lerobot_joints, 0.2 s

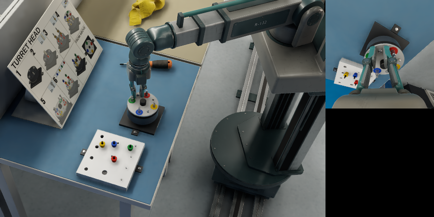R joints -18 90 63 63 0 -91 100, 608 179 889, 0 0 -100, -99 -13 0, 15. Torso joints 622. Camera 724 1187 2065, -13 -62 -78, -99 12 7
{"j1.pos": -17.8, "j2.pos": 90.5, "j3.pos": 63.2, "j4.pos": 63.2, "j5.pos": -0.1, "j6.pos": -90.5, "j7.pos": 100.2, "grip.pos": 16, "t1.pos": 621.6}

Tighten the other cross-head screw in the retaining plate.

{"j1.pos": -17.8, "j2.pos": 90.5, "j3.pos": 63.0, "j4.pos": 63.0, "j5.pos": -0.1, "j6.pos": -90.5, "j7.pos": 61.3, "grip.pos": 16, "t1.pos": 621.6}
